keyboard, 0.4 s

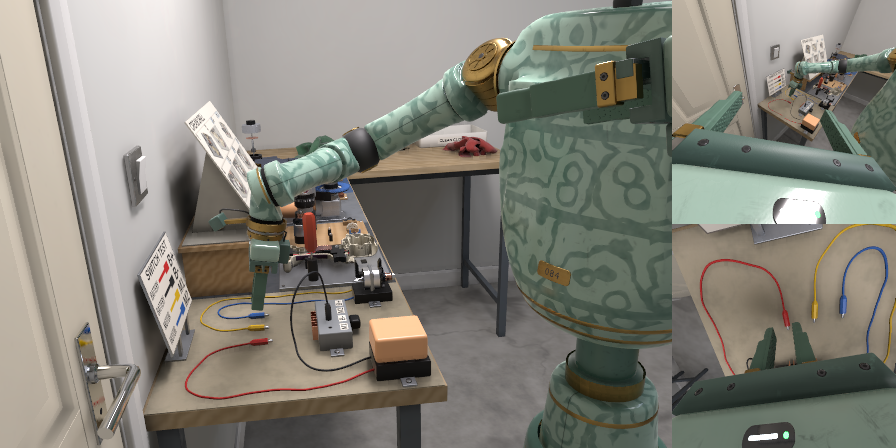R -164 441 933, -19 98 -4, -15 1 99, 24. L 167 60 438, -64 22 73, 76 13 63, 110. Base. Camera 533, -2 31 95, 100 5 0

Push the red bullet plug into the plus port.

R> a7 f42 s2 i2 l16
